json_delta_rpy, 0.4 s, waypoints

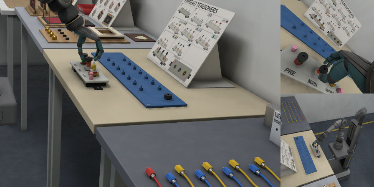R 427 1 73, 0 1 -100, 98 -21 0, 31, tips 13 17 104, 20 60 105, 6 61 105. Base. Camera 35 -1536 470, 34 89 -31, 94 -33 8

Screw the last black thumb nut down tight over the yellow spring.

{"arm": {"position": {"x": 12.3, "y": -18.3, "z": 26.6}, "rotation": {"roll": 0.0, "pitch": 0.0, "yaw": 0.2}, "grip": 0.46, "thumb": {"thumb_x": 0.0, "thumb_y": -3.0, "thumb_z": 0.0}, "index": {"index_x": 0.0, "index_y": 4.0, "index_z": 0.0}, "middle": {"middle_x": 0.0, "middle_y": 4.0, "middle_z": 0.0}}, "base": {"forward": 0.0, "left": -0.1, "turn_left": 0.0}}
